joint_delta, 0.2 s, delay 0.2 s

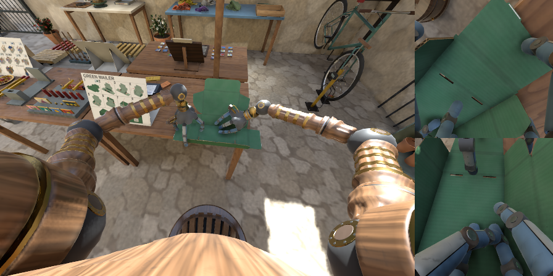R joints 46 73 -106 92 120 -44 66, 673 -18 840, -5 77 -63, 73 -41 -55, 0, tips 0 24 160, 32 5 190, -2 28 187, -27 2 188. L joints 49 65 -92 105 69 -90 -35, 643 175 834, 0 -9 -100, 2 100 -9, 140, tips 0 89 179, 120 0 173, 0 -71 179, -122 0 172. Torso joints 308. Base. Camera 104 8 1541, 56 6 -83, 10 -99 0

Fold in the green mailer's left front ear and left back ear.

R496496490494490505498500t500501499i500500500m487499499r461533500 L501498503501504504494481t500487499i500500500m500509500r501500500 T499 B500500500
